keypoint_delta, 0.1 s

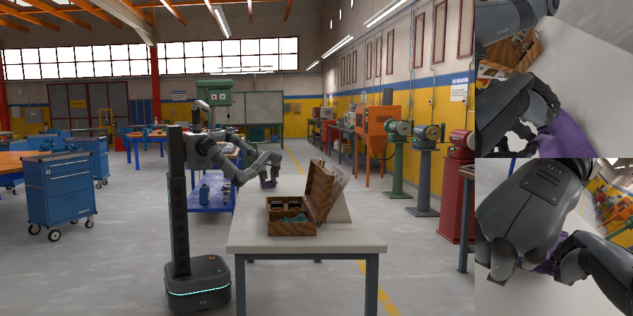R 251 563 2551, 0 100 1, 6 -1 100, 0, tips 17 44 121, 25 58 124, 6 55 123, -14 43 56. L 171 565 2529, 18 98 -1, -3 2 100, 0, tips 17 -45 121, 25 -58 124, 6 -54 122, -14 -42 56. Base. Camera 1429, 0 15 99, 100 3 0

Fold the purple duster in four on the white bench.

R500498501t502519491i499489496m500492496r500500500 L500498501t503483493i499513495m500508496r500500500 B500500500
